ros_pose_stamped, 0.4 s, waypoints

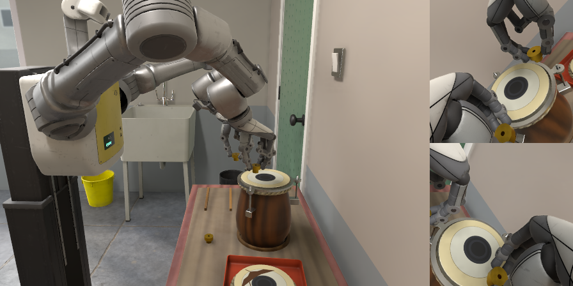R 558 -82 284, -1 0 -100, 87 49 -1, 21, tips 16 32 134, 26 69 135, 7 70 135, -11 47 60. L 506 53 270, 0 1 -100, -95 31 0, 21, tips 16 -32 134, 25 -69 135, 7 -70 135, -11 -46 60. Base. Camera 481 -928 595, -4 96 -28, 100 4 -1
right_pose: {position: {x: 0.5580, y: -0.0824, z: 0.2837}, orientation: {x: -0.505, y: -0.863, z: 0.004, w: 0.004}}
right_gripper: {position: 0.0211}
right_thumb: {thumb_x: 0.0155, thumb_y: 0.0320, thumb_z: 0.1340}
right_index: {index_x: 0.0259, index_y: 0.0689, index_z: 0.1355}
right_middle: {middle_x: 0.0070, middle_y: 0.0697, middle_z: 0.1351}
right_ring: {ring_x: -0.0108, ring_y: 0.0467, ring_z: 0.0604}
left_pose: {position: {x: 0.5062, y: 0.0534, z: 0.2705}, orientation: {x: -0.588, y: 0.809, z: 0.003, w: 0.000}}
left_gripper: {position: 0.0207}
left_thumb: {thumb_x: 0.0156, thumb_y: -0.0323, thumb_z: 0.1338}
left_index: {index_x: 0.0255, index_y: -0.0689, index_z: 0.1351}
left_middle: {middle_x: 0.0068, middle_y: -0.0695, middle_z: 0.1352}
left_ring: {ring_x: -0.0108, ring_y: -0.0465, ring_z: 0.0600}
base: {forward: 0.0000, left: 0.0000, turn_left: 0.000}

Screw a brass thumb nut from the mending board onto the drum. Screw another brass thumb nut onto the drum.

right_pose: {position: {x: 0.6484, y: -0.0404, z: 0.2786}, orientation: {x: -0.501, y: -0.866, z: -0.001, w: 0.001}}
right_gripper: {position: 0.0062}
right_thumb: {thumb_x: 0.0160, thumb_y: 0.0435, thumb_z: 0.1310}
right_index: {index_x: 0.0248, index_y: 0.0622, index_z: 0.1337}
right_middle: {middle_x: 0.0068, middle_y: 0.0649, middle_z: 0.1332}
right_ring: {ring_x: -0.0108, ring_y: 0.0460, ring_z: 0.0608}
left_pose: {position: {x: 0.5441, y: 0.0670, z: 0.2686}, orientation: {x: -0.629, y: 0.777, z: -0.001, w: 0.001}}
left_gripper: {position: 0.0059}
left_thumb: {thumb_x: 0.0156, thumb_y: -0.0443, thumb_z: 0.1309}
left_index: {index_x: 0.0244, index_y: -0.0622, index_z: 0.1333}
left_middle: {middle_x: 0.0066, middle_y: -0.0645, middle_z: 0.1335}
left_ring: {ring_x: -0.0108, ring_y: -0.0464, ring_z: 0.0603}
